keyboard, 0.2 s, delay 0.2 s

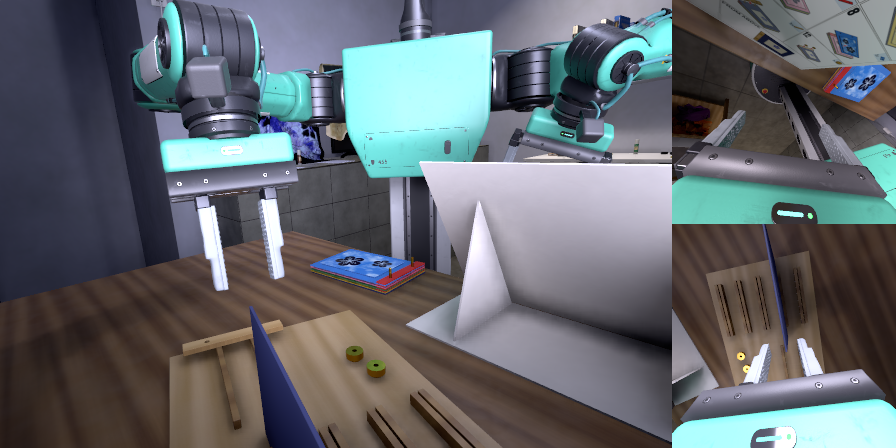R -88 115 323, 11 97 -23, -92 0 -40, 40. L 338 106 625, -12 89 45, -84 -33 43, 110. Base. Camera 312, -2 23 97, 100 7 0

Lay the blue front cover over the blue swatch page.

-
